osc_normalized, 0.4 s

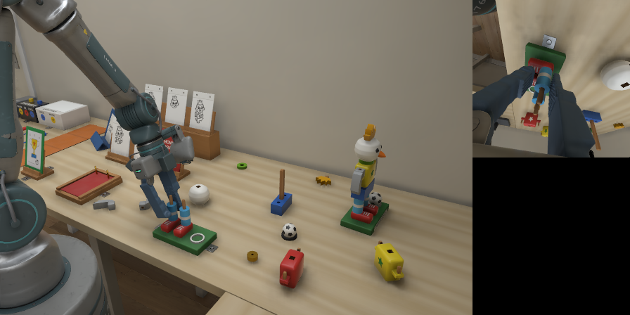R 365 89 824, 21 -27 -94, 79 61 0, 31. Camera 258 -709 1329, 29 86 -43, 94 -33 -3

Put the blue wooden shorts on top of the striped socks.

[0.034, 0.112, 0.324, 0.096, -0.019, 0.028, 0.32]
